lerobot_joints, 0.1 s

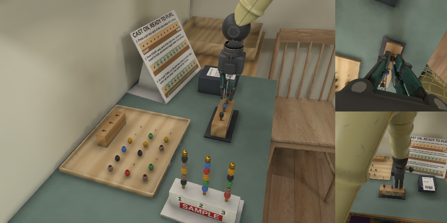R joints 147 18 -7 117 -22 -29 -92, 637 -382 910, 0 0 -100, -100 -10 0, 15. Torso joints 602. Base. Camera 454 513 1443, 35 -75 -57, -91 -42 0
{"j1.pos": 146.7, "j2.pos": 17.5, "j3.pos": -7.1, "j4.pos": 116.6, "j5.pos": -22.1, "j6.pos": -29.4, "j7.pos": -92.0, "grip.pos": 13, "t1.pos": 602.5, "forward.pos": 0.0, "left.pos": 0.0, "turn_left.pos": 0.0}

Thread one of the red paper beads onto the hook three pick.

{"j1.pos": 145.7, "j2.pos": 17.5, "j3.pos": -7.1, "j4.pos": 116.5, "j5.pos": -22.1, "j6.pos": -28.5, "j7.pos": -91.5, "grip.pos": 23, "t1.pos": 602.6, "forward.pos": 0.0, "left.pos": 0.0, "turn_left.pos": 0.0}
